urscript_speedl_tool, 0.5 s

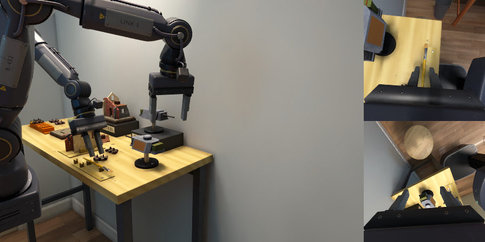R -35 165 725, -9 98 19, -92 -1 -38, 80. L -288 322 863, 31 91 -28, -67 0 -74, 24. Base. Camera 389, 0 24 97, 100 -1 0

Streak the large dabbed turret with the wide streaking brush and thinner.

speedl(in_tool([0.000, 0.000, 0.000, 0.00, 0.00, 0.00]), a=5) # right
rq_move(69) # right
speedl(in_tool([-0.010, -0.002, 0.019, -0.02, 0.01, 0.01]), a=5) # left
rq_move(199) # left
set_base([0.000, 0.000, 0.000])
